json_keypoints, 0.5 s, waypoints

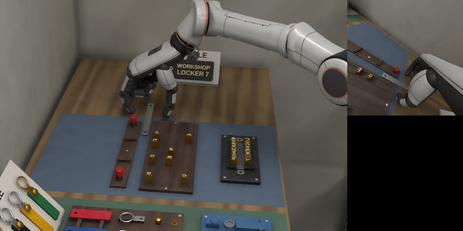R 796 -224 28, 0 1 -100, 96 29 0, 45, tips 21 20 176, 21 111 175, 8 62 106, -14 57 94, -31 55 84. Base. Camera 212 959 799, 34 -79 -51, -91 -41 3
{"arm": {"points": [795.9, -224.9, 148.2, 764.4, -233.1, 28.2, 826.6, -214.3, 28.2], "thumb": [21.4, 20.1, 175.6], "index": [21.1, 110.7, 175.0], "middle": [8.3, 62.1, 105.6], "ring": [-14.1, 56.8, 94.2], "little": [-30.6, 55.0, 84.5]}, "base": [0.0, 0.0, 0.000]}

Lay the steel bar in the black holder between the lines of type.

{"arm": {"points": [795.0, -224.3, 147.5, 775.6, -229.6, 27.4, 814.9, -217.7, 27.6], "thumb": [24.1, 36.7, 154.4], "index": [24.2, 92.0, 156.2], "middle": [8.3, 62.1, 105.5], "ring": [-14.6, 56.7, 94.8], "little": [-31.0, 55.6, 84.6]}, "base": [0.1, 0.0, 0.000]}
